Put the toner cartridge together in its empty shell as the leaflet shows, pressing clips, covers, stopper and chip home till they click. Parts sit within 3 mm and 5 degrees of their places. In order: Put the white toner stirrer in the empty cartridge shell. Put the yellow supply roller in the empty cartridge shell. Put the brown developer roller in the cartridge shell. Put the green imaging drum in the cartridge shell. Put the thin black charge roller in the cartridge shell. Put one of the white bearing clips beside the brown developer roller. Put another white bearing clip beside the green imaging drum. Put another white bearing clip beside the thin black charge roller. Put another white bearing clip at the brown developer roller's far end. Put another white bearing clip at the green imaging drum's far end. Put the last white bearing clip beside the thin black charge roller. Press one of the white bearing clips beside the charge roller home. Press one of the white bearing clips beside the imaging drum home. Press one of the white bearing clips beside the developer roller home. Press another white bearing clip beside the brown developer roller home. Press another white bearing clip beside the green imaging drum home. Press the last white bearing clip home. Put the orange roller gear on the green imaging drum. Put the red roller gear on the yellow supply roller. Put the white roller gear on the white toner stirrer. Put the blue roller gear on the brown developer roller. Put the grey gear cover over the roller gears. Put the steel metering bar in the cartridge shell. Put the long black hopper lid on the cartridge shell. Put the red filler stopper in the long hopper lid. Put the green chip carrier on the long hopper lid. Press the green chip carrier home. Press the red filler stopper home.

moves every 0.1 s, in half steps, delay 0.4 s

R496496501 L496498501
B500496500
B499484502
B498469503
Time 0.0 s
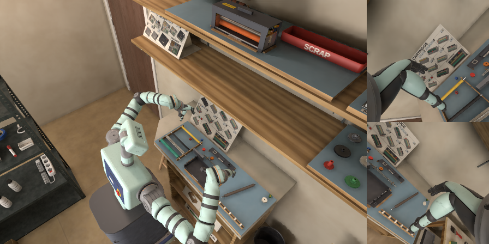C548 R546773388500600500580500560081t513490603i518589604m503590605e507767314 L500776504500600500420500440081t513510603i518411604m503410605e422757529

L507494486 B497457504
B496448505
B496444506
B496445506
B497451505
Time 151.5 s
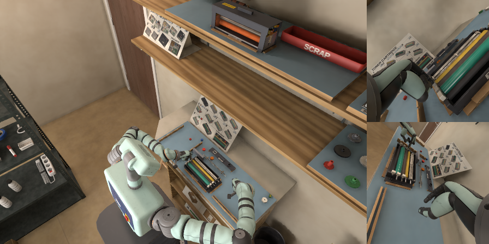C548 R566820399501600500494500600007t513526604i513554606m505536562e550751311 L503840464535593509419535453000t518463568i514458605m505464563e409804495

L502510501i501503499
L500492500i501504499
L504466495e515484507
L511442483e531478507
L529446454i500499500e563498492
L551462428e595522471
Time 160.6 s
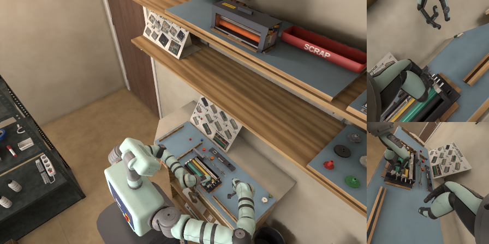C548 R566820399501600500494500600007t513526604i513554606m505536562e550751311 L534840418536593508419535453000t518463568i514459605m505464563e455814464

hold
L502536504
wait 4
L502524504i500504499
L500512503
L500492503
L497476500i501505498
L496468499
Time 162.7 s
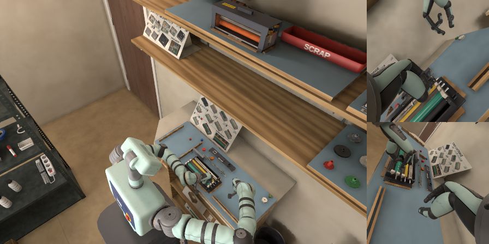C548 R567820399501600500494500600007t513526604i513554606m505536562e550751311 L534834419534594508418533453000t518463568i514460605m505464563e456813464

L498518499
L497512500
L497506500
L497506500
L497510500
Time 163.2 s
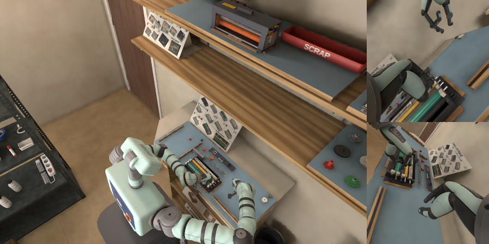C548 R567820399501600500494500600007t513526604i513554606m505536562e550751311 L534837418534594508418533453000t518463568i515460604m505464563e455814464

L497516500
L497522500
L499530502i500501500
L500530503e500500503
hold
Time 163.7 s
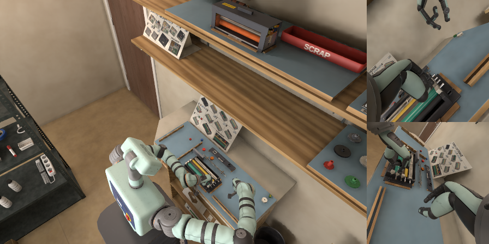C548 R567820399501600500494500600007t513526604i513554606m505536562e550751311 L534840418534594508418534453000t518463568i515460604m505464563e455815464

hold
Li501504499
hold
Li500502499
Li500503499
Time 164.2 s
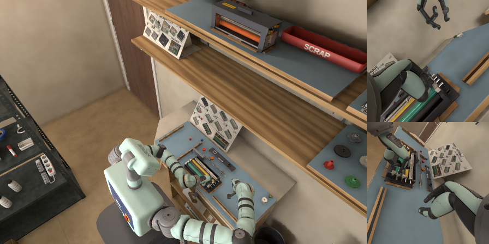C548 R566820399501600500494500600007t513526604i513554606m505536562e550751311 L533840418536593508419535453000t518463568i514458605m505464563e455814464

hold
L500524503
L500506503
L499488502i500502499
L494480498i500502499
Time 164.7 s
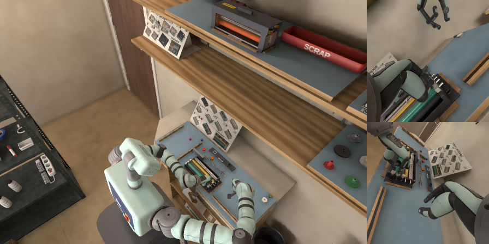C548 R566820399501600500494500600007t513526604i513554606m505536562e550751311 L534840418536593508419535453000t518463568i514460605m505464563e455815464

L486478492
L477488484i499497501e499502494
L477500484
L485506490
L494510498i500499500
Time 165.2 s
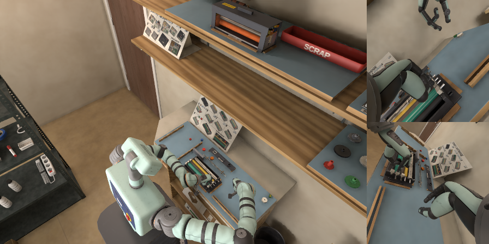C548 R567821399500600500494500600007t513526604i513554606m505536562e550751311 L534839418534594508418533453000t518463568i515462604m505464563e455815464

L499514502i500499500
L499518502
L497522500i500499500
L499530502
L500530500
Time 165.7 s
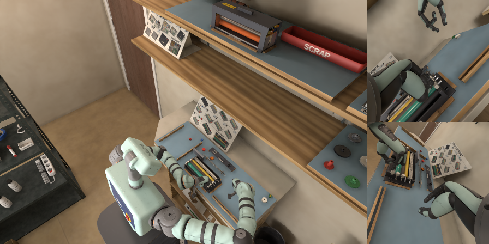C548 R567820399501600500494500600007t513526604i513554606m505536562e550751311 L530839415534594508418534453000t518463568i515461604m505464563e454817462

L502530501
Li500499500
hold
Li500499500
hold
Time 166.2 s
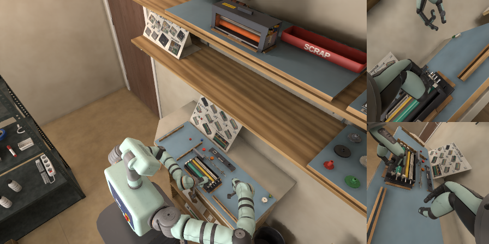C548 R566820399501600500494500600007t513526604i513554606m505536562e550751311 L530840415536593508419535453000t518463568i515460604m505464563e453817462

hold
R496502515501498498500t499494500i499505499 L502514501
R490506531501496496500i499506499e509496528 L502498501e504494501
R483512553502492491500t500494500e514496547 L500472503e509490502
R472516570503490490500i500503500e515500564 L496444505i500499500e510488500
R462520582503488487500 L487420513502504501500i500499500e507484511
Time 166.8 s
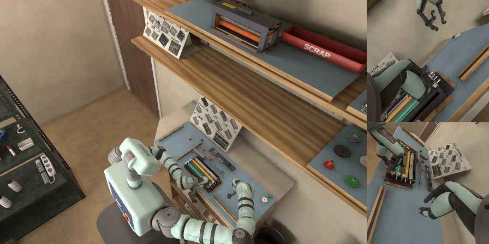C548 R566820399501600500493500600007t513526604i513554606m505536562e550751311 L530840415535593508419535453000t518463568i515460604m505464563e453817463

R458522590503488484500 L477412528500508503500i500499500e500476526
R459524595505488484500 L467426553501514506500i499498501e482470555
R462524598505488484500 L461446574502520510500e459462580
R462526598504486485500 L455470587501522511500i500499501e436460589
R462526598505486484500 L451486592501524511500i500499501e416460591
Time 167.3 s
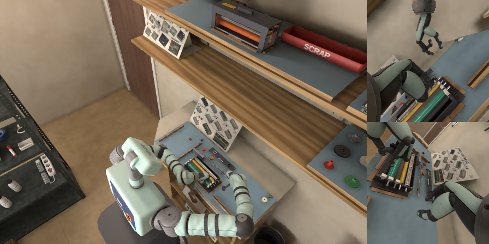C548 R560826417509600502485499599017t513519604i513560605m505536562e553751325 L529828418533594508417533455000t518463568i515462604m505464563e455815464

R462526595505488484500 L450496591503524513500e405460583
R461526592505488484500 L450498591503524513500
R464526589505488484500 L452496592501526511500
R467528586504488485500 L452498592501526511500
R470528579506490487500 L452498592501524511500
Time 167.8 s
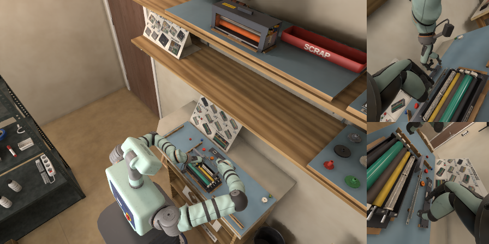C548 R551833444523597508472499596017t513519604i513560605m505536562e553754353 L518818439526597503407526473000t518463568i515460604m505464563e441806484

R474528564504490488500 L452498592501524511500
R483526543503494493500 L453498590503524513500
R491520524504498495500 L454498589503524513500
R495510506 L455498587503524513500e445468504
L454498586501524511500e459480500
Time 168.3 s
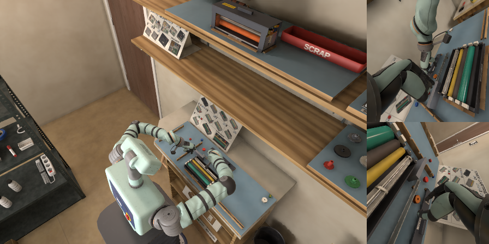C548 R543841468534593514462500592017t513519604i513560605m505536562e545763375 L504818465516599500401516496000t518463568i515461604m505464563e413794499

L458500577501522511500
L464502566502520510500
L474506545502514507500
L486508524502508504500
L494504511
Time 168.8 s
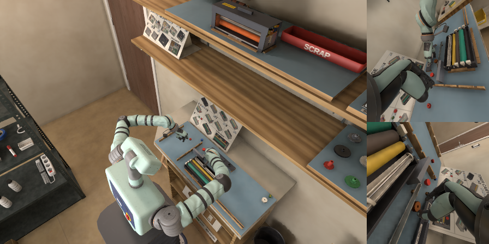C548 R541845473536592516460500592017t513519604i513560605m505536562e541769381 L491818489505600499402505519000t518463568i515461604m505464563e395784501

hold
hold
hold
hold
hold
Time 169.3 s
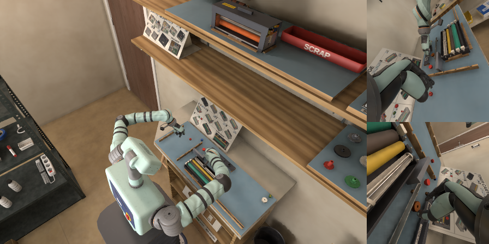C548 R541845473536592516460500592017t513519604i513560605m505536562e541769381 L486820499501600500404501528000t518463568i515461604m505464563e392783501

hold
R499498494 L502496494
R501498493 L503496493
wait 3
R498506496500498500500
R499516494
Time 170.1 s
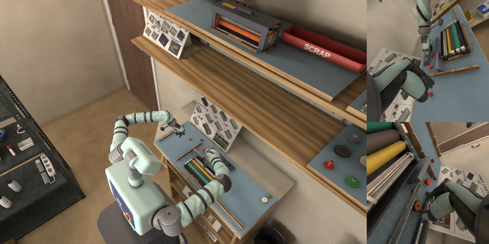C548 R541845472536592516460500592017t513519604i513560605m505536562e541769381 L487820498501600500404501527000t518463568i515461604m505464563e392783501

R499520494
R499518494499500502500
hold
R499500494
hold
hold
